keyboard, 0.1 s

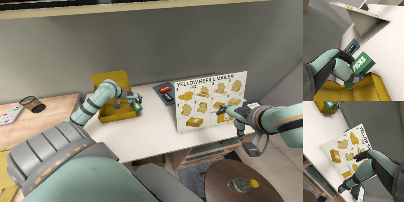R 263 326 184, 27 96 7, -24 0 97, 81, tips 13 -10 103, 18 89 104, 3 89 105. L -113 466 411, 4 99 9, -87 8 -48, 38, tips 14 -13 104, 18 -63 105, 4 -64 105. Base. Head 36 44. Camera 578, -3 73 68, 100 4 0

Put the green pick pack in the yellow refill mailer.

R> x1 L> a23 f1 w9 e1 x15
